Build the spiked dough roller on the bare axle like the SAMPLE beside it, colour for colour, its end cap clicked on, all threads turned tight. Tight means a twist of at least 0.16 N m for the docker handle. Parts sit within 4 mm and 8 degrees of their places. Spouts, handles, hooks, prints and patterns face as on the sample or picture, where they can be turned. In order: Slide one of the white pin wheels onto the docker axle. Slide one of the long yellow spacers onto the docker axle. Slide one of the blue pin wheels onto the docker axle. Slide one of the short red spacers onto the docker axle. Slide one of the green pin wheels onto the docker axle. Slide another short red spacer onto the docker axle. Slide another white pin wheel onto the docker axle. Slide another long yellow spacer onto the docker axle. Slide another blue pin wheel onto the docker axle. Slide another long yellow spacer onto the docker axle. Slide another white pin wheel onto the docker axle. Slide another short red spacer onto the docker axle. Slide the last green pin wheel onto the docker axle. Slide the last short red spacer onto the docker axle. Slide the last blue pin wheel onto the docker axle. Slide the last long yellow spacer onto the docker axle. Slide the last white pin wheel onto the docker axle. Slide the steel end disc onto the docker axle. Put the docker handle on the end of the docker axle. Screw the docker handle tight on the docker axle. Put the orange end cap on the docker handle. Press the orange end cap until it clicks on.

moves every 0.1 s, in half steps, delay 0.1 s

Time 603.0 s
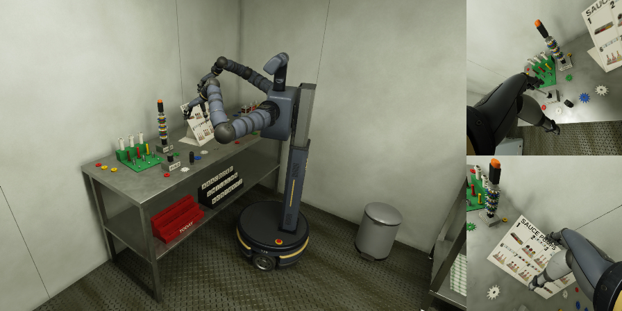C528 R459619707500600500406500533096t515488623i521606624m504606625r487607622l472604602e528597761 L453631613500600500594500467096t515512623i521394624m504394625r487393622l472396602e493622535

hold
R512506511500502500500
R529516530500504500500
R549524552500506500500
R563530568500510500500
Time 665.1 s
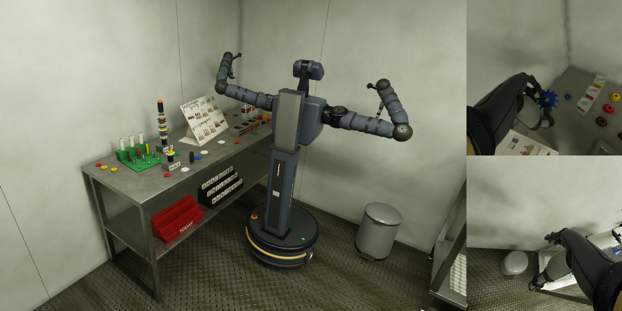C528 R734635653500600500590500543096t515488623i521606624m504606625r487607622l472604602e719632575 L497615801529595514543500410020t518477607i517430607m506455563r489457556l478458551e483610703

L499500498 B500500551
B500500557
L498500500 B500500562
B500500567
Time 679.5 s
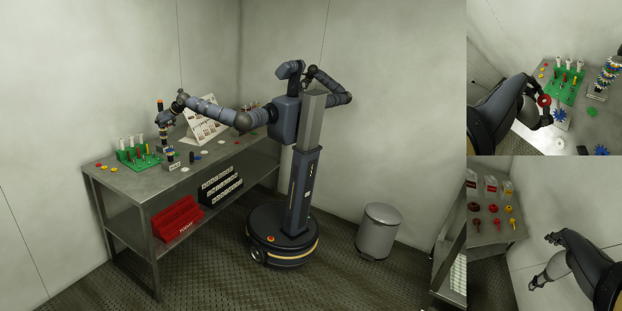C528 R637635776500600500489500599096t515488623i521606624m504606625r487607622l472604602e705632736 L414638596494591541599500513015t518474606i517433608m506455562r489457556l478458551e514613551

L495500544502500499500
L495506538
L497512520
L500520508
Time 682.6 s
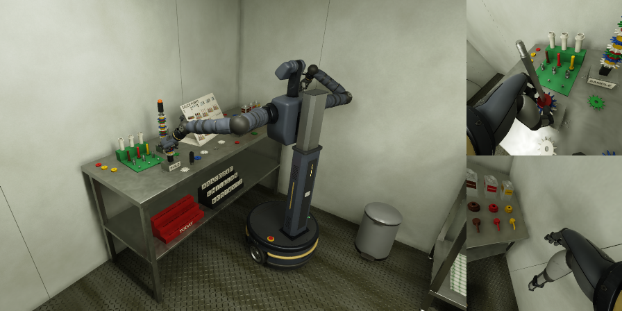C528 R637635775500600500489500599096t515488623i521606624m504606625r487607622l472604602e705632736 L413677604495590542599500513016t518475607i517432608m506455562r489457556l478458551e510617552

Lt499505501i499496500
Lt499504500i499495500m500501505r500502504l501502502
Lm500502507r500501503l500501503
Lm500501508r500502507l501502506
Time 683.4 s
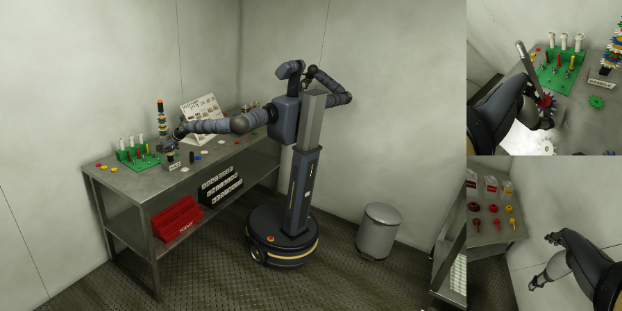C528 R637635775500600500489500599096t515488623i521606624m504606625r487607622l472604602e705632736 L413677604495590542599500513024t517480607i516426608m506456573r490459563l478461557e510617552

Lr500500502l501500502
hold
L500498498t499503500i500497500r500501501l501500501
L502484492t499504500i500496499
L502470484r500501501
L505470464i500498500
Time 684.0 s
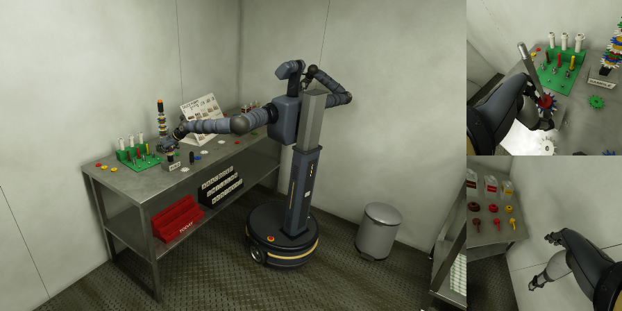C528 R637635776500600500489500599096t515488623i521606624m504606625r487607622l472604602e705632736 L413675604495590542599499513027t516482607i516423608m506457574r490459565l479461559e511617551

L509478449
L516484454500498500500
L523482473500496500500
L544470489498492500500
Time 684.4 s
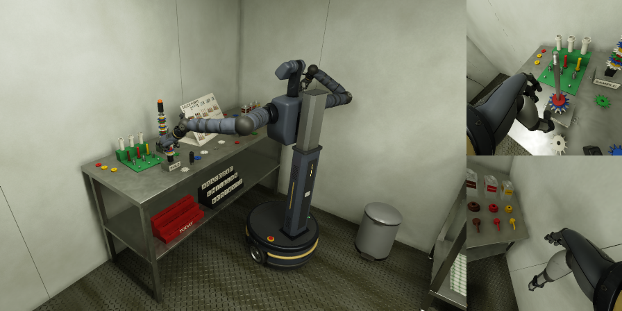C528 R637635775500600500489500599096t515488623i521606624m504606625r487607622l472604602e705632736 L415670594494590542599500514030t516484607i516421608m506457574r490460566l479461559e517617549

L566458500496488499500e565466490
L581454514496484499500
L583458529498480500500
L567474552498478500500
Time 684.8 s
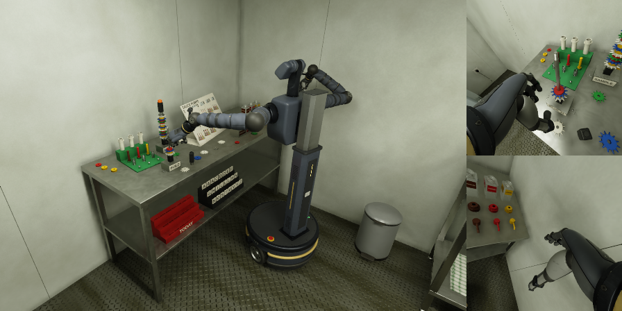C528 R637635775500600500489500599096t515488623i521606624m504606625r487607622l472604602e705631735 L428662594491591540597500523030t516484607i516421608m506457574r490460566l479461559e530610547

L548494572497478497500e501484504
L520518585497478497500e448518501
L492536589499474498500e404520511
L474548584499472498500e377510531
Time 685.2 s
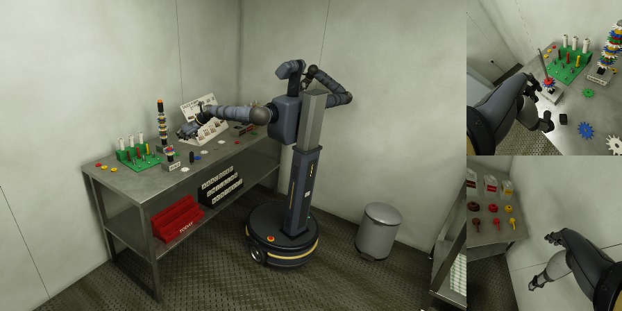C528 R637635776500600500489500599096t515488623i521606624m504606625r487607622l472604602e705631735 L439660608485592535592500539030t516484607i516421608m506457574r490460566l479461559e530606549

L467554580497472497500e367512545
L460558575497472497500
L456562569496472499500
L453564562498474500500
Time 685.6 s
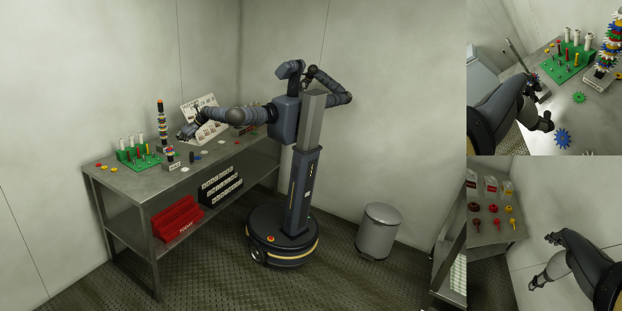C528 R637635776500600500489500599096t515488623i521606624m504606625r487607622l472604602e705632735 L432672626480594529582500558030t516484607i516421608m506457574r490460566l479461559e502610558

L452568560499478498500
L451568556497480497500
L452566550498482500500
L464554536500488500500
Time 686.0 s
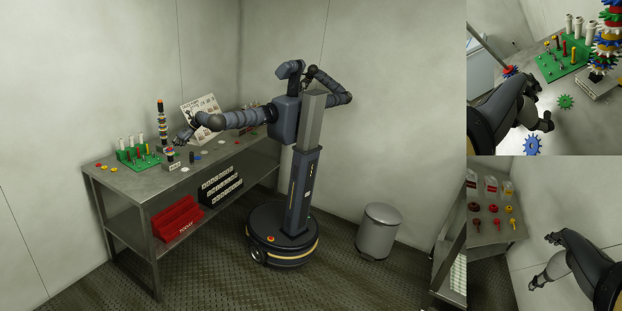C528 R637635775500600500489500599096t515488623i521606624m504606625r487607622l472604602e705632735 L421686639477594523570500571030t516484607i516421608m506457574r490460566l479461559e480624573

L476536521498492500500
L487518509
L495510505
hold
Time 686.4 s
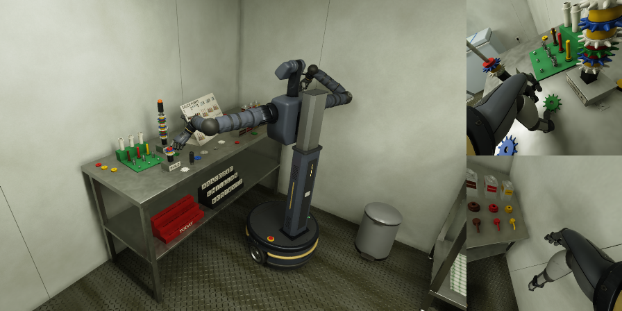C528 R637635776500600500489500599096t515488623i521606624m504606625r487607622l472604602e705632735 L415695645475595520565501576030t516484607i516421608m506457574r490460566l479461559e473632582

hold
hold
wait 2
L497516497502502500500
L493532494
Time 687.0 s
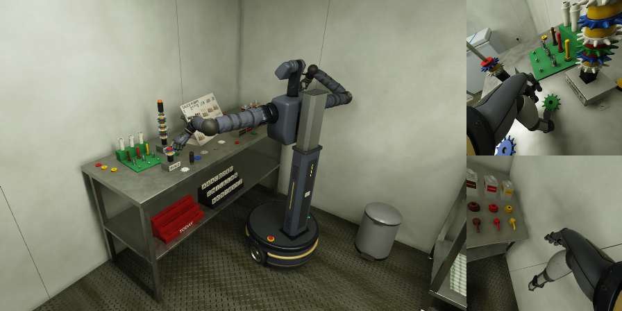C528 R637635775500600500489500599096t515488623i521606624m504606625r487607622l472604602e705632735 L415696645475595520565501576030t516484607i516421608m506457574r490460566l479461559e473633582

L492540492500502500500
L495542495500504500500
L499534498
L500522498
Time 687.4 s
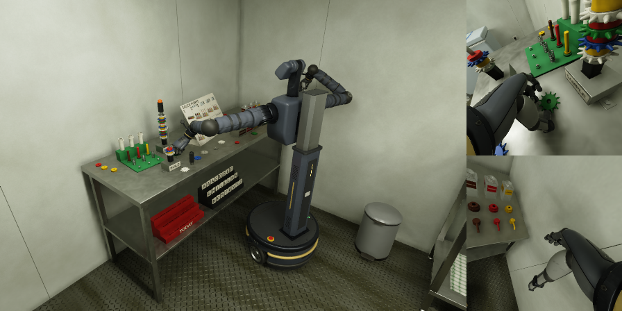C528 R637635775500600500489500599096t515488623i521606624m504606625r487607622l472604602e705632735 L413704644476595522567500575030t516484607i516421608m506457574r490460566l479461559e473634583

L500510500
hold
Lt500501500
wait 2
Lt501495500i501508500
Li501510500
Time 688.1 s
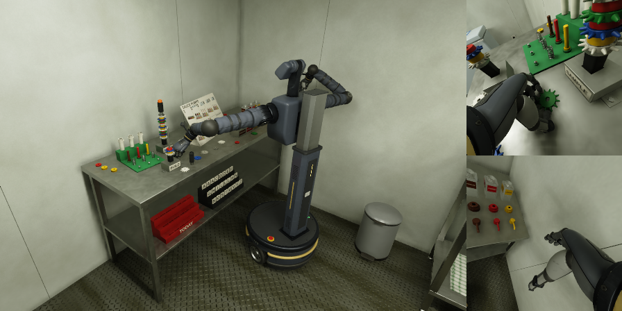C528 R637635775500600500489500599096t515488623i521606624m504606625r487607622l472604602e705632735 L413707644476594522567500574030t516484607i516421608m506457574r490460566l479461559e473634583

Li500505500
Lt500501500
Lt500492498i501508497m500500499r500500498l500500499
Lt501483495i503516493m500500497r500500497l500500497
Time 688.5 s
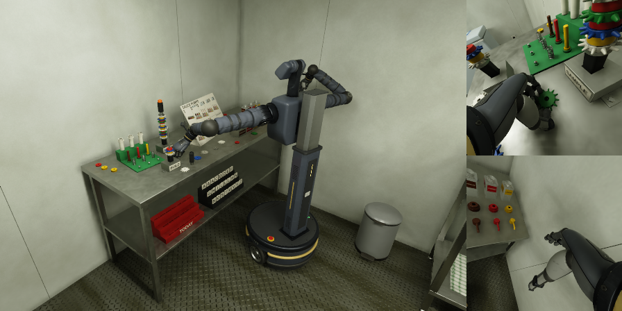C528 R637635775500600500489500599096t515488623i521606624m504606625r487607622l472604602e705632735 L413707644476594522567500574024t517481607i517427608m506457574r490460566l479461559e473634583

Lt500485496i502514494l501500497
Lm500500497r500500497
Lt501485495i503515493m500500497r500500497l501499498
Lt501483495i503516493m500500497l500500498
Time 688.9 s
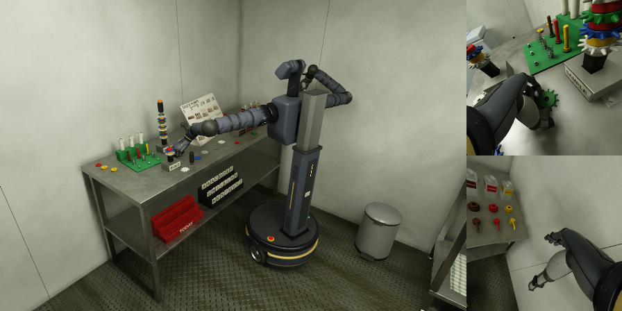C528 R637635776500600500489500599096t515488623i521606624m504606625r487607622l472604602e705632735 L413707644476594522567500574020t517479606i517430607m506456571r490460563l479461557e473634583

Lt501482494i503517492m500500497r500500497l500500498
Lt501479492i503520491m500500497l500500498
Lt501480493i503519492m500500497r500499497l500499498
L500490500t501481493i503518493m500500497l500499498
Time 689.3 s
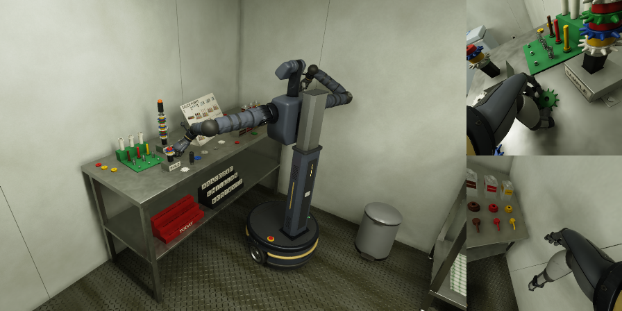C528 R637635775500600500489500599096t515488623i521606624m504606625r487607622l472604602e705632735 L413707644476594522567500574020t517478607i517430607m506456567r490460560l479460554e473634583

L502468499t501482494i503517493m500500497r500499498l500499498
L508438494t500484494i503515494m500499498r500499498
L520412485502498500500t499486494i502513494l500499499
L535404476t498488495i502511496m500499499r500499499
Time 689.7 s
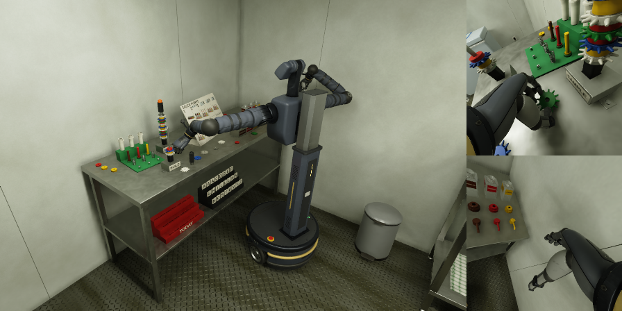C528 R636635776500600500489500599096t515488623i521606624m504606625r487607622l472604602e705632735 L414700643476595522567500574019t519478608i517432607m506456563r490459557l478459552e474632581

L543408468500498500500t498490496i502509497r500499499
L548414458498496500500t498491496r500498499
L549416453t498492496i501508497e552462449
L546418448500498498500t498493497i501507497
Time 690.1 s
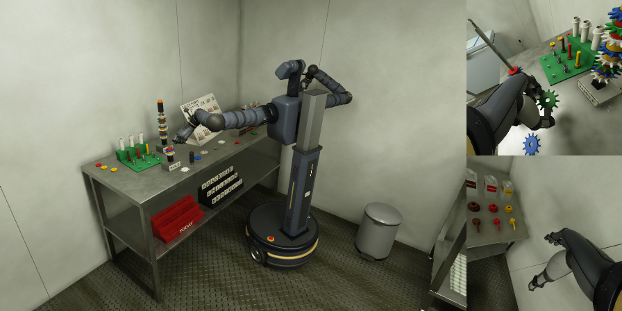C528 R637635776500600500489500599096t515488623i521606624m504606625r487607622l472604602e705632735 L423679636475594522565500576020t519478608i517431608m506455563r490458556l478458551e482622571

L546420441500496498500i501506498
L539422436500496500500t498494497
L530424431500496500500
L516424428
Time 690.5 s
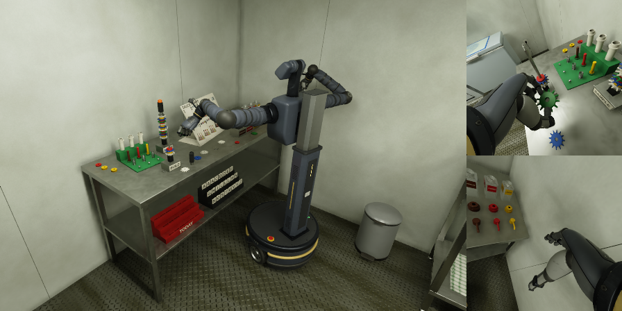C528 R637635775500600500489500599096t515488623i521606624m504606625r487607622l472604602e705632735 L433661623474594521563500577020t519478608i517431608m506455563r490457556l478458551e497614560

L501428424500498498500
L480434423e547496479
L457442425498498500500e523500489
L447456439498496500500
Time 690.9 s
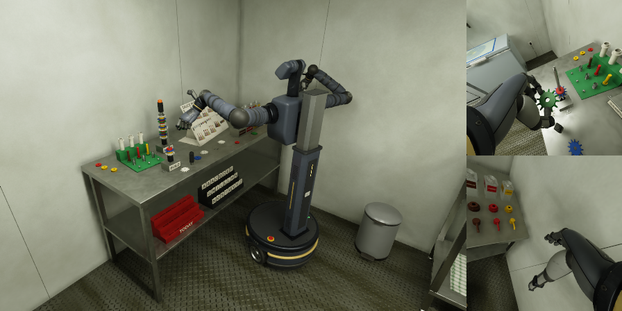C528 R637635775500600500489500599096t515488623i521606624m504606625r487607622l472604602e705631735 L433645606475594521562499579020t519478607i517431608m506455563r490457556l478458551e511610553

L452474461
L466488481
L479494493
L491498496
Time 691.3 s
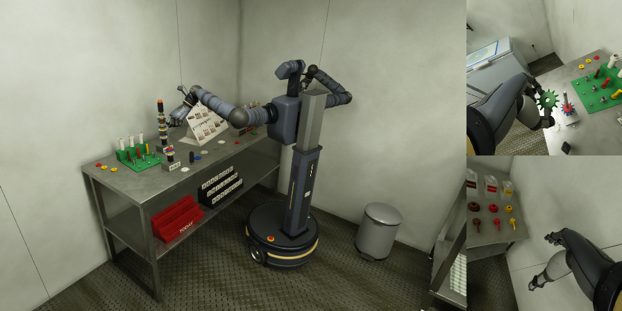C528 R637635776500600500489500599096t515488623i521606624m504606625r487607622l472604602e705632735 L423638597475595520561499579020t519478607i517431608m506455563r490457556l478458551e510610554

L498500500500500502500
L500500500
hold
hold
